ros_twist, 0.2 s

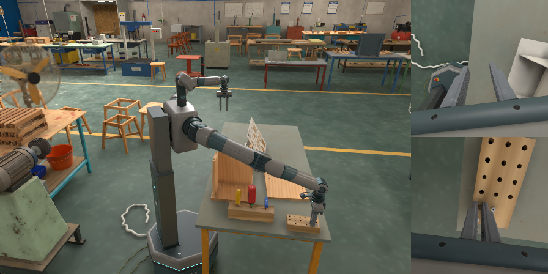R 566 -773 62, 0 0 -100, 51 86 0, 7. L 557 418 347, 0 0 -100, 96 -26 0, 42. Base. Camera -446 -1708 1220, 33 84 -44, 93 -37 -1

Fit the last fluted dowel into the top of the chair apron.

right_twist: {linear: {x: 0.000, y: 0.000, z: 0.000}, angular: {x: 0.00, y: 0.00, z: 0.00}}
right_gripper: {position: 0.000}
left_twist: {linear: {x: 0.000, y: 0.000, z: 0.000}, angular: {x: 0.00, y: 0.00, z: 0.00}}
left_gripper: {position: 0.042}
cmd_vel: {linear: {x: 0.000, y: 0.000}, angular: {z: 0.00}}
